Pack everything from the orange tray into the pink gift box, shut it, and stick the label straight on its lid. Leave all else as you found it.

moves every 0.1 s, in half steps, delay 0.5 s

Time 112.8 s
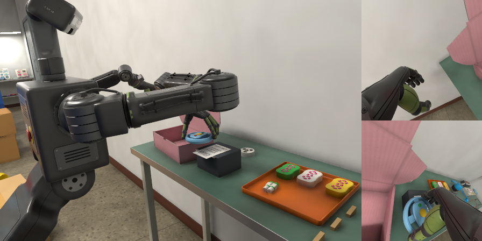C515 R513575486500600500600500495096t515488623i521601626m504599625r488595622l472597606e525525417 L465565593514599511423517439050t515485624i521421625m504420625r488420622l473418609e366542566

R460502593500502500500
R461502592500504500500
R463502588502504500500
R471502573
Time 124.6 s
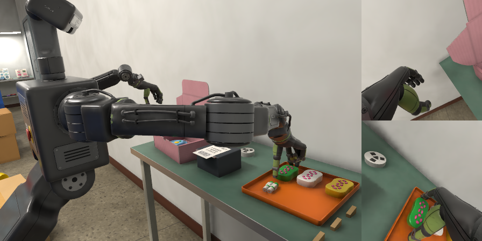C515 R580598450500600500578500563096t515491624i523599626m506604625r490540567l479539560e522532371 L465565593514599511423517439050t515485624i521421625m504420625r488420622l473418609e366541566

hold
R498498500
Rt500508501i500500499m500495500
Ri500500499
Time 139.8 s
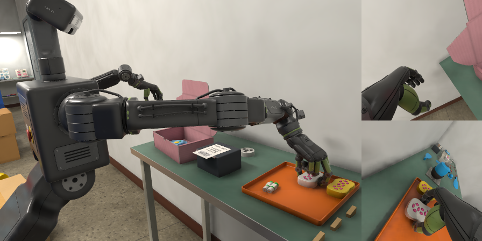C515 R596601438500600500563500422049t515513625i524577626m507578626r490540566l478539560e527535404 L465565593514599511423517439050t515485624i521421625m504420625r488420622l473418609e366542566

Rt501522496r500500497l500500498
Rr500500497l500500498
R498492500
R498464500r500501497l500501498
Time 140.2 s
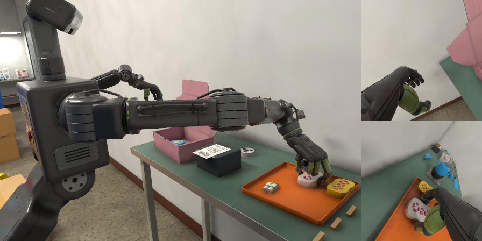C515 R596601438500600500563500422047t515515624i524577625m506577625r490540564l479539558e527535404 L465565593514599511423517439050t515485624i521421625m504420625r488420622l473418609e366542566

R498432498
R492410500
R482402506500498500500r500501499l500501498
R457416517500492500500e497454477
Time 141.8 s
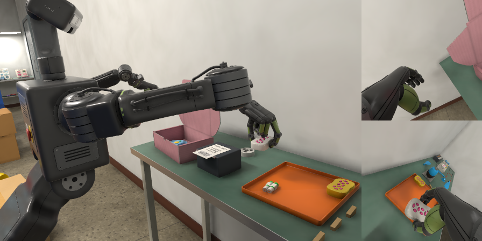C515 R560575455501600500578499437046t515515624i524576625m507576625r490542556l478542551e526519395 L465565593514599511423517439050t515485624i521421625m504420625r488420622l473418609e366541566

R430502580500484500500e480492586
R436504584502482500500e476500585
R442504585502482500500
R441502587500482500500
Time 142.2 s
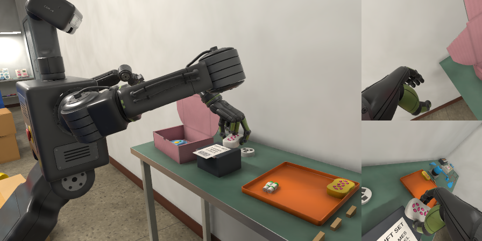C515 R540575466501600500586499448046t515515624i524576625m507576625r490542556l478542551e524510405 L465565593514599511423517439050t515485624i521421625m504420625r488420622l473418609e366541566

R441502587500484500500
R442502585502484500500
R444502582502484500500
R453502569502486500500e464524559
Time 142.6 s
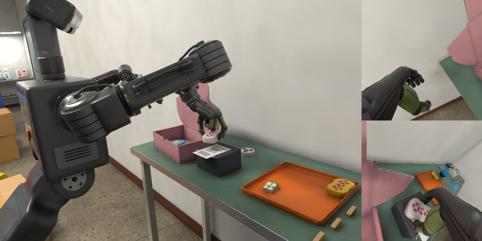C515 R524576484501600500592499460046t515515624i524576625m507576625r490542556l478542551e520507424 L465565593513599510423517439050t515485624i521421625m504420625r488420622l473418609e366541566

R464502551502490500500e476534544
R480500524502494500500e489524522
R495498503e499512506
hold
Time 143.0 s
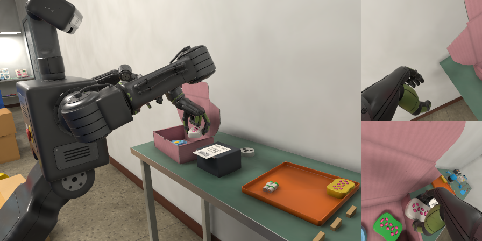C515 R511577504501600499596499472046t515515624i524576625m507576625r490542556l478542551e512510442 L465565593514599511423517439050t515485624i521421625m504420625r488420622l473418609e366541566

hold
R500520498e504524501
R500544498e508550502
R501556496e507566504
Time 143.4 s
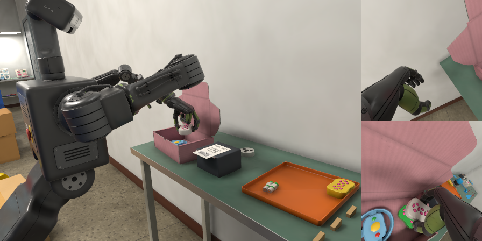C515 R503578516500600500598500479046t515515624i524576625m507576625r490542556l478542551e506515451 L465565593514599511423517439050t515485624i521421625m504420625r488420622l473418609e366541566

R501554494500500500500e505570503
R501550494e504564499 Le500498500
R501542496e500546500
R500524498
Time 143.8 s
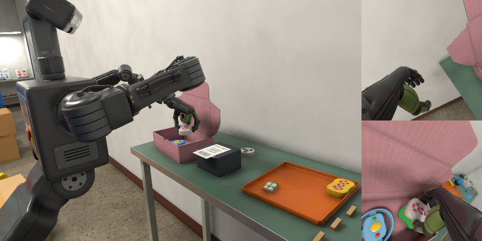C515 R503578516501600500598500480046t515515624i524576625m507576625r490542556l478542551e507518451 L465565593514599511423517439050t515485624i521421625m504420625r488420622l473418609e366541566

R498506498
hold
hold
Rt502517497i499492499m499492498r500501500
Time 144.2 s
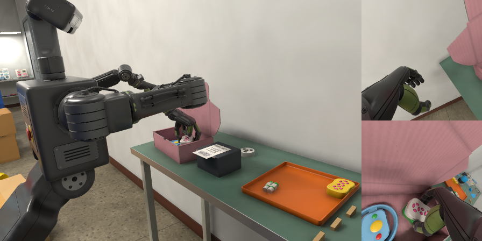C515 R504592516500600500598500480046t515515624i524576625m507576625r490542556l478542551e508532451 L465565593514599511423517439050t515485624i521421625m504420625r488420622l473418609e366541566

Rt501506500i500497500m500497500
Rt500499500i500501500m500501500r500499500
Rt500497500i500503500m500503500r500499500
Rt500495500i500505500m500505500
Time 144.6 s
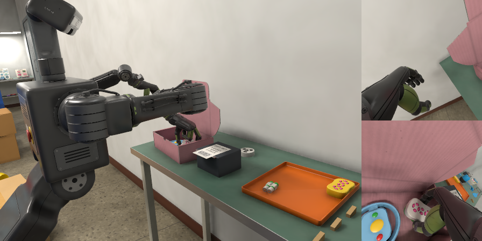C515 R503595516500600500598500480046t515515624i524576625m507576625r490542556l478542551e508535451 L465565593514599511423517439050t515485624i521421625m504420625r488420622l473418609e366542566

Rt500495500i500507500m500507500r500500502l501498502
Rt500497500i500505500m500505500r500499506l500499503
Rl501498505
Rr500499503l500499503
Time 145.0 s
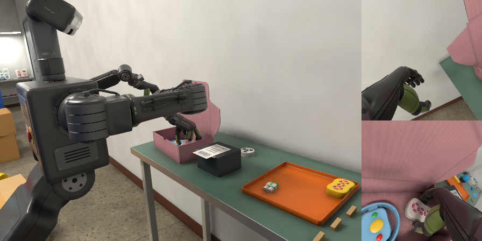C515 R504595516500600500598500480049t515513624i524578625m507578625r490542556l478542551e508535451 L465565593514599511423517439050t515485624i521421625m504420625r488420622l473418609e366542566

Rt500501500r500500502
Rr500500502l500500502
hold
Rr500500502
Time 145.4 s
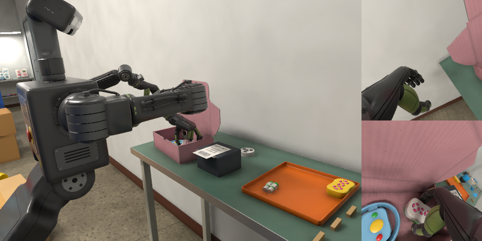C515 R504595516500600500598500480060t515509624i524584625m507584625r490541560l478541554e508535451 L465565593514599510423517439050t515485624i521421625m504420625r488420622l473418609e366542566

R500492498t500494500i500506500m500506500r500500502l501500502
R500464498t500484500i500515500m500516500e500474502
R501432496e501436496
R506412483500496500500e506410485
R514414464500494502500i500503500e515406462
R531442435500490502500e531426435
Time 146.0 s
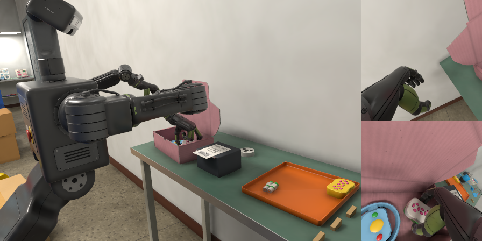C515 R504595516500600500598500480060t515509624i524585625m507585625r490540565l478540558e508535451 L465565593514599511423517439050t515485624i521421625m504420625r488420622l473418609e366542566

R545474412500484500500e548460408
R551492401500482500500e551482395
R553496401500482500500e543490391
R558496409498482500500e536496387
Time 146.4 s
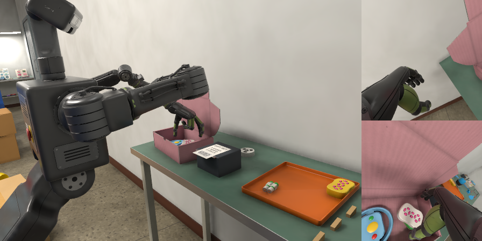C515 R505581514500600500598500482091t515494624i524599625m507600625r490541566l479539559e509523449 L465565593514599510423517439050t515485624i521421625m504420625r488420622l473418609e366541566

R565496414498482500500e526500387
R574500418500482500500e519510383
R581502424500482500500e512522386
R586504429500482500500
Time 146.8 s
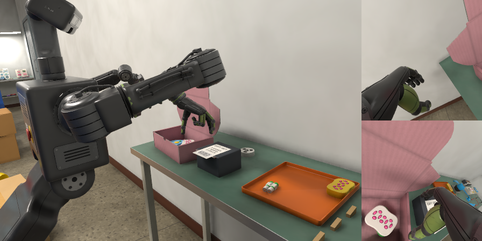C515 R515575495500600500600500493092t515493624i524600625m507600625r490541566l479539559e518512430 L465565593514599511423517439050t515485624i521421625m504420625r488420622l473418609e366541566

R587504436500482500500
R588502436500482500500
R588502436500484500500
R588504436500484500500e483514432
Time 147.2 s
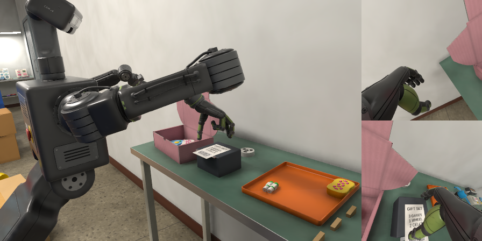C515 R530575477500600500600500508092t515493624i524600625m507600625r490541566l479539559e525512405 L465565593514599510423517439050t515485624i521421625m504420625r488420622l473418609e366541566

R588504438500482500500e482512443
R588502438500482498500e484512453
R588502438500482498500
R588502438500482498500
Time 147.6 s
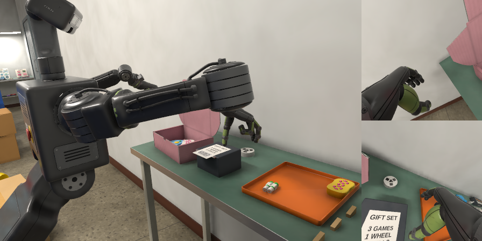C515 R549576463499600500598501521092t515493624i524600625m507600625r490541566l479539559e524517382 L465565593514599510423517439050t515485624i521421625m504420625r488420622l473418609e366541566

R588504438500482500500
R588502436500482500500
R588502438500482498500
R588502438500480498500
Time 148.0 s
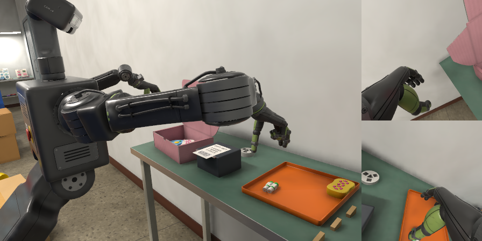C515 R567578451499600500595501532092t515493624i524600625m507600625r490541566l479539559e520520369 L465565593514599511423517439050t515485624i521421625m504420625r488420622l473418609e366541566

R583504441500482498500e516508530
R571502451500484498500
R554500461500488498500
R528500478
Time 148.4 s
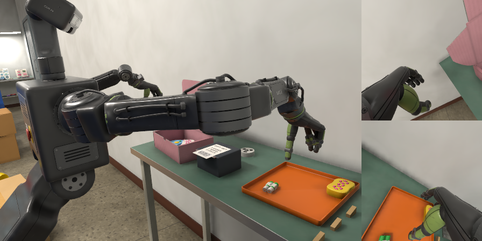C515 R589579435499600500589501546092t515493624i524600625m507600625r490541566l479539559e519524365 L465565593514599511423517439050t515485624i521421625m504420625r488420622l473418609e366541566

hold
hold
hold
hold
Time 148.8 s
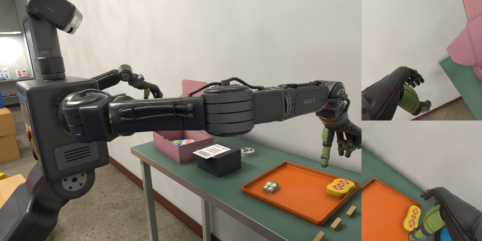C515 R606580424499600500582501557092t515493624i524600625m507600625r490541566l479539559e522526371 L465565593514599511423517439050t515485624i521421625m504420625r488420622l473418609e366541566

hold
hold
hold
R498496500
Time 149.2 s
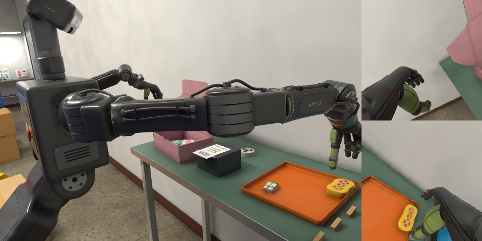C515 R609580422499600500581501558092t515493624i524600625m507600625r490541566l479539559e523527374 L465565593514599511423517439050t515485624i521421625m504420625r488420622l473418609e366541566

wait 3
R498522498500496500500
R499546496500494500500
R499558494500494498500
R501556496500496498500
R499550496500498500500
R498540500
R498534500
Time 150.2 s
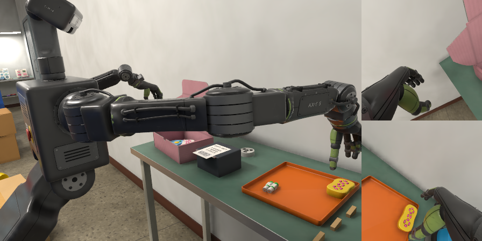C515 R609582422500600500581500559092t515493624i524600625m507600625r490541566l479539559e523528374 L465565593514599511423517439050t515485624i521421625m504420625r488420622l473418609e366541566

R498530500
R498516500
hold
hold
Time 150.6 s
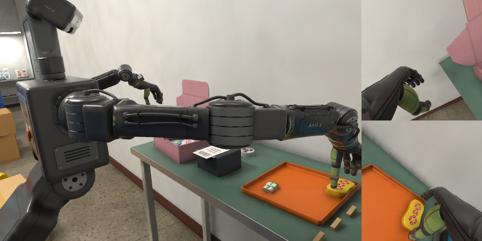C515 R609594421500600500579500562092t515493624i524600625m507600625r490541566l479539559e523534375 L465565593514599511423517439050t515485624i521421625m504420625r488420622l473418609e366541566

Rt500506500i500495500m500495500
R498498500
Rt500505500i500496500m500495500
Rt500505500i500496500m500495500
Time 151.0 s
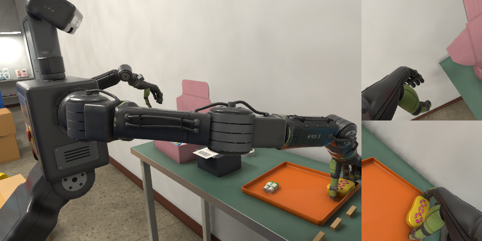C515 R609601421500600500579500562092t515493624i524600625m507600625r490541566l479539559e523538376 L465565593514599511423517439050t515485624i521421625m504420625r488420622l473418609e366541566

Rt500501500i500496500m500495500
Rt500504500i500499500m500498500
Rt500514501i499496501m500496500r500500498l500500499
Rt500523501i499493501m500492500r500500497l500500497
Rt501525500i499489501m500489499
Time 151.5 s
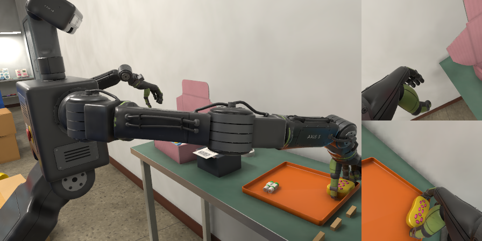C515 R609601421500600500579500562082t515499624i524596626m506595625r490541566l479539559e523538376 L465565593514599511423517439050t515485624i521421625m504420625r488420622l473418609e366541566

Ri500488501m500487500r500500497
Rr500500497l501501498
Rl501501498
Ri499488501m499488499r500500497l501501498
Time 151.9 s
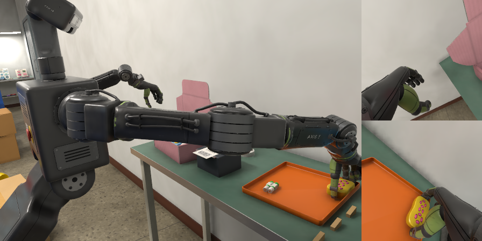C515 R609601421500600500579500562080t515499624i524595625m507594625r490541565l479539559e523538376 L465565593514599511423517439050t515485624i521421625m504420625r488420622l473418609e366541566

R498492500l500500498
R498464500
R496432499r500501497l500500498e500466490
R491408502e497456485
R484400507500498500500e493454484
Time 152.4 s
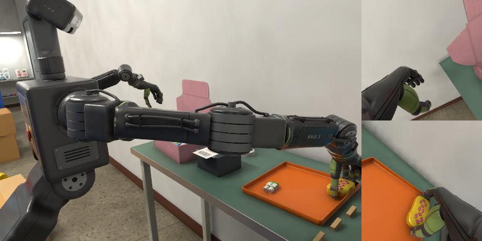C515 R609601421500600500579500562078t515501625i524594626m507594626r490540561l479540555e523538376 L465565593514599511423517439050t515485624i521421625m504420625r488420622l473418609e366541566

R460416522500494500500r500501499l500501499
R434438536500492500500
R417464547500492500500
R408486551500492500500
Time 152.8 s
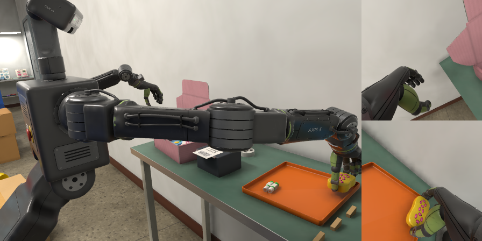C515 R609594421500600500579500562078t515501625i524594626m506594625r490541558l479540553e523534375 L465565593513599511423517439050t515485624i521421625m504420625r488420622l473418609e366541566

R406498552500490500500
R405498554500490502500
R405498554500490502500e494490490
R408498553500490500500
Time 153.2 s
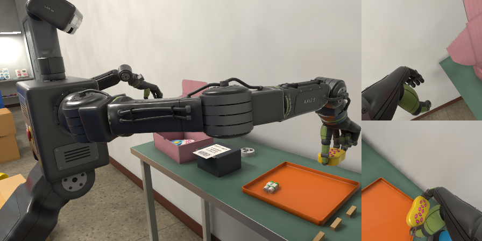C515 R603578425500600500577500564078t515501625i524594626m506594625r490542556l478541551e520526368 L465565593513599511423517439050t515485624i521421625m504420625r488420622l473418609e366541566

R408498553502490500500
R405498554502490502500
R406498552500490502500
R405498554500490500500e510488521
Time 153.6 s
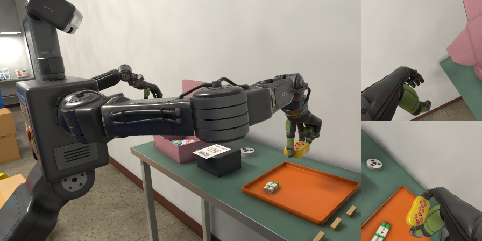C515 R581575437500600500572500569078t515501625i524594626m506594625r490542556l478542551e517525361 L465565593514599511423517439050t515485624i521421625m504420625r488420622l473418609e366541566

R407498555500490500500t500523499m500488499r499501499
R410498553500490500500
R413500558500490500500
R417500565500490502500
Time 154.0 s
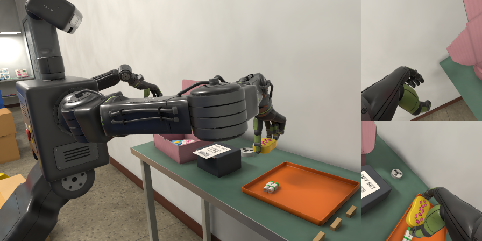C515 R563575448500600500568499574078t515501625i524594626m506594625r490542556l478542551e516524360 L465565593514599511423517439050t515485624i521421625m504420625r488420622l473418609e366541566

R426500573500490502500e524478573
R430500580500490500500
R437500586502490500500
R445502588502490500500
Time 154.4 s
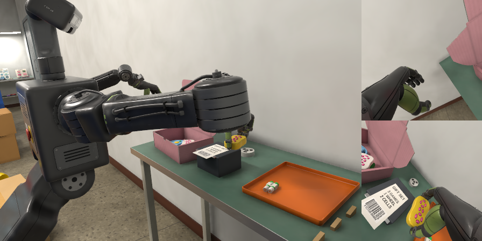C515 R540575462501600500561500579078t515501624i524594626m506594625r490543556l478542551e519521365 L465565593514599511423517439050t515485624i521421625m504420625r488420622l473418609e366541566

R448502591500492500500
R448502591500492500500e501494605
R450500591502490500500e491492603
R450502591502490500500e485496599
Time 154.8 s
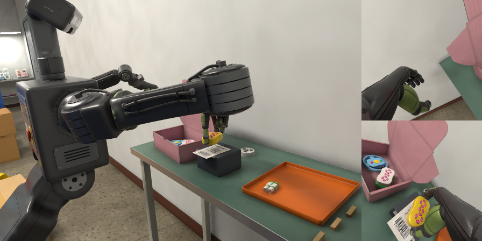C515 R523575478500600500555500584078t515501624i524594626m506594625r489543556l478542551e524518382 L465565593513599511423517439050t515485624i521421625m504420625r488420622l473418609e366541566

R449502589502490500500
R449500589502490498500
R451502589500490498500
R453502588502492500500e461506590
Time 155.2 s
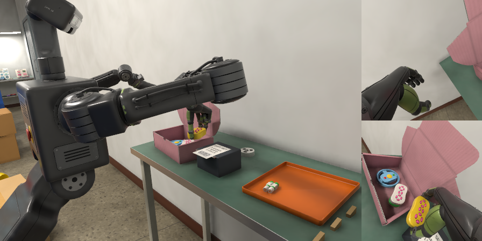C515 R512576498500600499549501587078t515501624i524594626m506594625r489543556l478542551e526517405 L465565593514599511423517439050t515485624i521421625m504420625r488420622l473418609e366541566

R459502573502492500500
R470498551
R484498525502498500500
R497498505
